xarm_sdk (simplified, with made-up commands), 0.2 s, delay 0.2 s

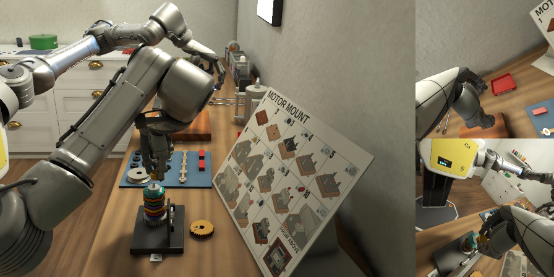R 585 -58 153, -1 2 -100, -62 79 2, 18, tips 16 33 134, 25 68 135, 6 68 135, -11 46 61. L 623 419 205, 2 0 -100, -94 -33 -2, 63, tips 12 -11 134, 26 -90 135, 7 -91 135, -11 -43 71. Base. Camera 774 -746 536, -11 91 -40, 99 13 2
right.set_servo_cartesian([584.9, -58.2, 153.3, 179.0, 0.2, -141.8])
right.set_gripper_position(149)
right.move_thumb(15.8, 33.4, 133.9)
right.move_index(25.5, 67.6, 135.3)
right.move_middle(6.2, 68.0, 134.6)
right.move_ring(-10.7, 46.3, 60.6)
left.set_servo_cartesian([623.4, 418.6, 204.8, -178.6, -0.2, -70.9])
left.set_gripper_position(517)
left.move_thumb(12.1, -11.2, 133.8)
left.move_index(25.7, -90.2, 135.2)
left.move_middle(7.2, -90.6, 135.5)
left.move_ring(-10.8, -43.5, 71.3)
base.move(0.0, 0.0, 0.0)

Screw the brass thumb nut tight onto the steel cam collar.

right.set_servo_cartesian([574.5, -47.4, 141.2, 178.4, 0.0, -138.8])
right.set_gripper_position(26)
right.move_thumb(14.7, 39.3, 131.8)
right.move_index(25.5, 63.6, 134.3)
right.move_middle(6.2, 64.9, 133.6)
right.move_ring(-10.7, 46.4, 60.6)
left.set_servo_cartesian([623.6, 418.0, 205.0, -178.6, -0.2, -70.9])
left.set_gripper_position(519)
left.move_thumb(12.0, -11.5, 133.8)
left.move_index(25.7, -90.0, 135.2)
left.move_middle(7.1, -91.3, 135.5)
left.move_ring(-10.8, -43.8, 70.5)
base.move(-0.1, 0.0, 0.0)
